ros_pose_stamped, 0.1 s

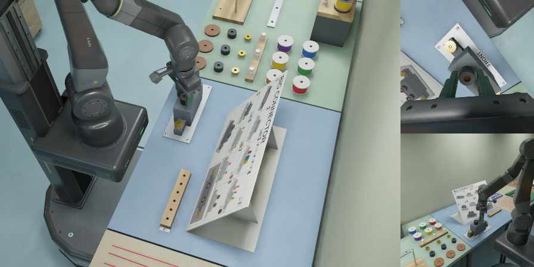R 305 116 108, 0 0 -100, -80 60 0, 36. Base. Camera 604 -684 1188, -17 53 -83, 95 30 0
pose: {position: {x: 0.3046, y: 0.1160, z: 0.1080}, orientation: {x: -0.448, y: 0.894, z: 0.000, w: 0.001}}
gripper: {position: 0.0357}
base: {forward: 0.0000, left: 0.0000, turn_left: 0.000}

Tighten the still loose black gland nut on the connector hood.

pose: {position: {x: 0.3049, y: 0.1154, z: 0.1088}, orientation: {x: -0.535, y: 0.845, z: 0.000, w: 0.001}}
gripper: {position: 0.0447}
base: {forward: 0.0000, left: -0.0001, turn_left: 0.000}
